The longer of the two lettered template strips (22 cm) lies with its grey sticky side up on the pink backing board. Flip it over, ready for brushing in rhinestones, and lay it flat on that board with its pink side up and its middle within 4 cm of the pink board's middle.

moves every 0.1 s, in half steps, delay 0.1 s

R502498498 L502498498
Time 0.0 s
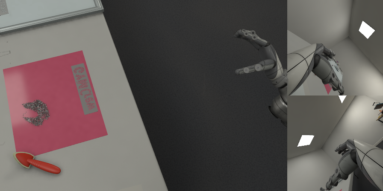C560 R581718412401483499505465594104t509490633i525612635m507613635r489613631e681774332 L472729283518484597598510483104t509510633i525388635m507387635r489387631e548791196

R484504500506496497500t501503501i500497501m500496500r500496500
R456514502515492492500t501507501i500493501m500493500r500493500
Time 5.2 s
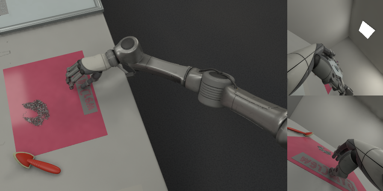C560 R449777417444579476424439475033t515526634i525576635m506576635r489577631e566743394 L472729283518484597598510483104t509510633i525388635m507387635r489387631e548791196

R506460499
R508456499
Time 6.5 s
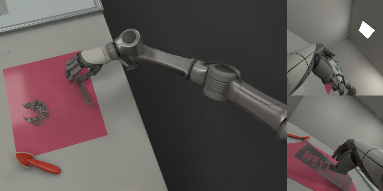C560 R449767417444579476425439475017t517543633i525576635m506576635r489577631e570740398 L472729283518484597598510483104t509510633i525388635m507387635r489387631e548791196

hold
hold
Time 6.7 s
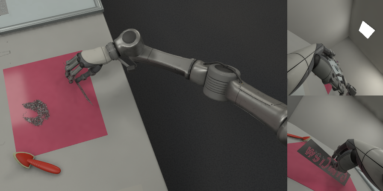C560 R449767417444579476425439475007t519553630i525576635m506576635r489577631e570740398 L472729283518484597598510483104t509510633i525388635m507387635r489387631e548791196

hold
hold
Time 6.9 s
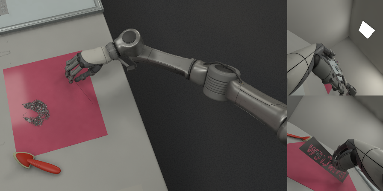C560 R449767417444579476425439475005t520554630i525576635m506576635r489577631e570740398 L472729283518484597598510483104t509510633i525388635m507387635r489387631e548791196

hold
Ri502494500m501494501r500494501
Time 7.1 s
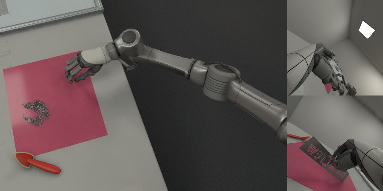C560 R449767417444579476425439475005t520554630i525576635m506576635r489577631e570740398 L472729283518484597598510483104t509510633i525388635m507387635r489387631e548791196

hold
Ri501494500m500494501r500493501
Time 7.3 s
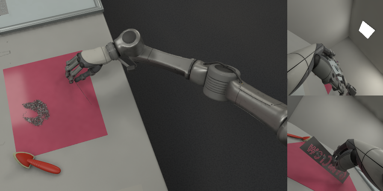C560 R449767417444579476425439475001t520554630i526572636m507572636r489572632e570740398 L472729283518484597598510483104t509510633i525388635m507387635r489387631e548791196

Ri499494500m500493500r500492499
Rt500501500i499494500m499493500r500493499
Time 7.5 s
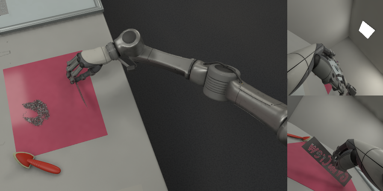C560 R449767417444579476425439475000t519554630i526569636m507569637r489569632e570740398 L472729283518484597598510483104t509510633i525388635m507387635r489387631e548791196

Rt500502500i499494500m500492499r500494499
Rt501503500i499494500m500493499
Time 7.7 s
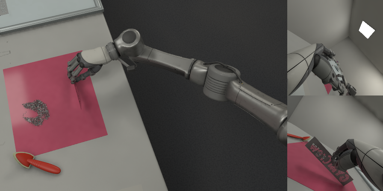C560 R449767417444579476425439475000t519553630i526567636m507565637r489564632e570740398 L472729283518484597598510483104t509510633i525388635m507387635r489387631e548791196

Rt501505499m500491497r500499500
Rt501507497i500494500m499490496
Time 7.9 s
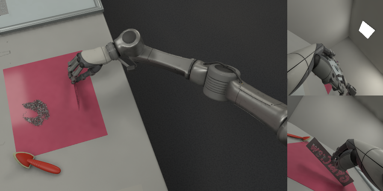C560 R449767417444579476425439475000t519553631i526566637m507562637r489563631e570740398 L472729283518484597598510483104t509510633i525388635m507387635r489387631e548791196

Rt502509495i500493499m499488494
Rt502511493
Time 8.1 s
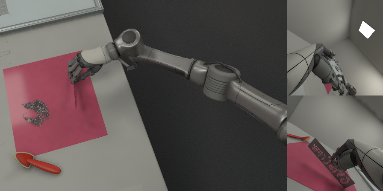C560 R449767417444579476425439475000t519552631i526565638m507561636r489563631e570740398 L472729283518484597598510483104t509510633i525388635m507387635r489387631e548791196

Rt503513491i499493498
R499496496t499496501i498491497m500498499r500498500
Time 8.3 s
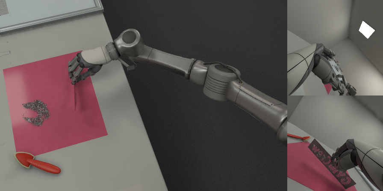C560 R449767417444579476425439475000t519552630i527564637m507560635r489563631e570740398 L472729283518484597598510483104t509510633i525388635m507387635r489387631e548791196

R486494486506498503500t499505499i497485495m499495498r500494500
R468492472515496506500t501516494i496481493m499492497r500491500
